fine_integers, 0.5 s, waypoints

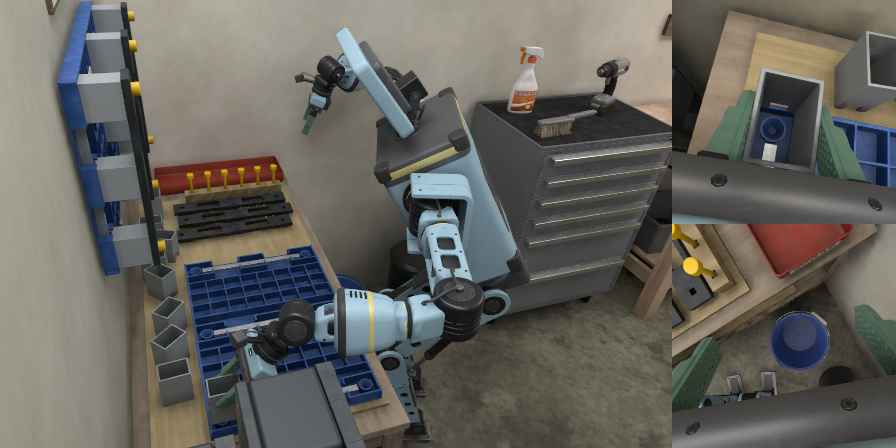R 457 -350 230, 37 3 -93, 9 -100 0, 110. L 484 703 117, 66 28 -70, 39 -92 -1, 46. Base. Camera 251 1359 974, 4 -83 -56, -100 -8 5
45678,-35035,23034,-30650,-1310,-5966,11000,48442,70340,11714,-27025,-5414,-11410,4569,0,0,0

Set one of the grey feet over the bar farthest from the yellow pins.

45717,-35034,23018,-30652,-1310,-5968,11000,48397,70307,10927,-27049,-5419,-11404,3816,3,3,0
